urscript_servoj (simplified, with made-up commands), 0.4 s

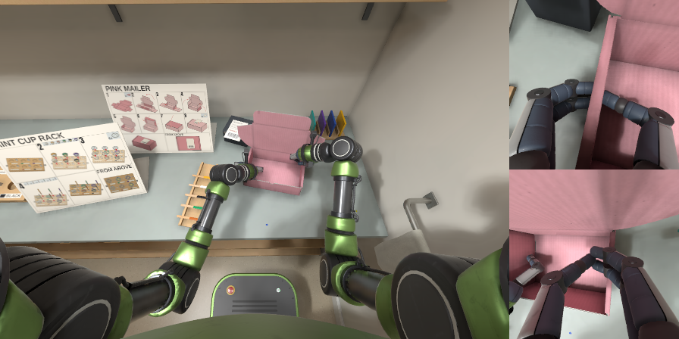R joints 7 6 111 48 -92 93, 574 -180 111, 42 9 -90, -8 -99 -14, 0, tips 0 -6 144, 12 3 146, -12 3 146. L joints -17 3 95 35 -57 78, 605 30 18, 67 -1 -74, -8 -100 -6, 4, tips 0 15 128, 12 -5 129, -12 -7 129. Torso joints 629. Base. Head 0 58. Camera 100 -1 800, 53 0 -85, 0 -100 0
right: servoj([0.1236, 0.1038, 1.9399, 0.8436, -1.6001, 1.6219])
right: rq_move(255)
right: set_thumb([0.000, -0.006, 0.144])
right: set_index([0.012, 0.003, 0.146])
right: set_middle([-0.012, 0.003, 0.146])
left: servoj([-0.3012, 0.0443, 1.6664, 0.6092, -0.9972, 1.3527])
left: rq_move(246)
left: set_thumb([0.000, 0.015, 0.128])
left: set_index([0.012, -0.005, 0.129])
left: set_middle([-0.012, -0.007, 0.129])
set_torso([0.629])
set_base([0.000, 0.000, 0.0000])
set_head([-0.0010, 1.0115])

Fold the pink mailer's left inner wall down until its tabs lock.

right: servoj([0.1240, 0.1022, 1.9443, 0.8439, -1.6015, 1.6232])
right: set_thumb([0.000, -0.004, 0.144])
right: set_index([0.012, 0.002, 0.145])
right: set_middle([-0.012, 0.002, 0.146])
left: servoj([-0.3216, 0.0270, 1.6858, 0.5605, -0.9574, 1.4145])
left: rq_move(255)
left: set_thumb([0.000, 0.008, 0.124])
left: set_index([0.012, 0.000, 0.127])
left: set_middle([-0.012, -0.002, 0.127])
set_base([0.000, 0.000, 0.0006])
